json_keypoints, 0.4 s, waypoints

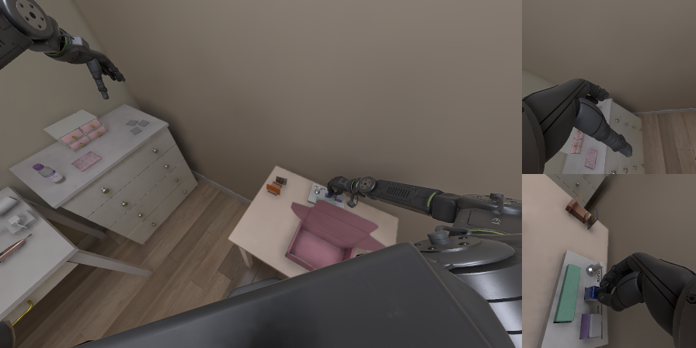R 435 -447 854, 10 -7 -99, 91 41 6, 7, tips 13 26 104, 20 46 105, 6 46 105, -9 36 47, -18 35 43. L 722 264 1299, 0 0 -100, -98 22 0, 81, tips 13 10 103, 18 -89 104, 3 -90 105, -11 -90 102, -24 -88 86. Base. Head -15 54. Camera 125 -20 1559, 57 -15 -81, -26 -97 0
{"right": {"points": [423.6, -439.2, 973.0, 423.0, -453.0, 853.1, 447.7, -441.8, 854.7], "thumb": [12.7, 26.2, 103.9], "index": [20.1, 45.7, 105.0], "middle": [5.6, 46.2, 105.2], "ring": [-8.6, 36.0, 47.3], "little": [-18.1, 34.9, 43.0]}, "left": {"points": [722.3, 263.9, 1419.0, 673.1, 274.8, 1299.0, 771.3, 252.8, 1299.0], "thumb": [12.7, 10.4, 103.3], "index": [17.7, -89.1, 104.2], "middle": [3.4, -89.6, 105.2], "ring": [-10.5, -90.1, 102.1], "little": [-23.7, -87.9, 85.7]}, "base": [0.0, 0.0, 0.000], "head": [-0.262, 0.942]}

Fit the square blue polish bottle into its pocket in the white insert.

{"right": {"points": [416.1, -436.9, 971.7, 426.4, -449.7, 852.4, 444.4, -441.5, 854.7], "thumb": [13.4, 36.1, 100.8], "index": [18.9, 40.7, 103.2], "middle": [4.9, 38.5, 101.4], "ring": [-7.9, 34.6, 47.7], "little": [-17.8, 34.9, 42.9]}, "left": {"points": [722.2, 263.6, 1419.1, 673.0, 274.5, 1299.1, 771.2, 252.5, 1299.1]}, "base": [0.1, 0.1, 0.000], "head": [-0.256, 0.937]}
